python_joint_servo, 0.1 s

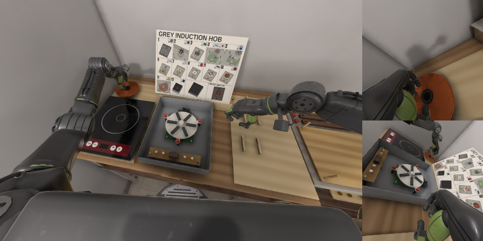R joints 96 75 -100 128 91 -48 -5, 383 -207 133, 1 0 -100, 56 83 1, 12, tips 18 28 107, 17 66 108, 6 43 74, -10 40 66, -22 39 59. L joints 56 28 -21 52 32 -66 4, 685 373 60, 1 -1 -100, -100 -9 -1, 29, tips 16 -17 107, 16 -78 107, 6 -44 75, -10 -40 66, -21 -39 60. Torso joints 438. Base. Head 3 55. Camera 95 2 546, 57 3 -82, 5 -100 0
right.servo_j([1.673, 1.314, -1.752, 2.229, 1.587, -0.839, -0.084])
right.gripper.move(0.012)
right.move_thumb(0.018, 0.028, 0.107)
right.move_index(0.017, 0.066, 0.108)
right.move_middle(0.006, 0.043, 0.074)
right.move_ring(-0.010, 0.040, 0.066)
right.move_little(-0.022, 0.039, 0.059)
left.servo_j([0.979, 0.482, -0.367, 0.906, 0.561, -1.144, 0.064])
left.gripper.move(0.029)
left.move_thumb(0.016, -0.017, 0.107)
left.move_index(0.016, -0.078, 0.107)
left.move_middle(0.006, -0.044, 0.075)
left.move_ring(-0.010, -0.040, 0.066)
left.move_little(-0.021, -0.039, 0.060)
torso.move(0.438)
base.move(0.000, 0.000, 0.000)
head.move(0.048, 0.957)

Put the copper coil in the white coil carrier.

right.servo_j([1.672, 1.317, -1.753, 2.233, 1.572, -0.844, -0.071])
right.move_middle(0.006, 0.044, 0.074)
right.move_little(-0.021, 0.039, 0.059)
left.servo_j([0.959, 0.465, -0.373, 0.870, 0.525, -1.085, 0.091])
left.move_thumb(0.016, -0.016, 0.107)
left.move_ring(-0.010, -0.040, 0.067)
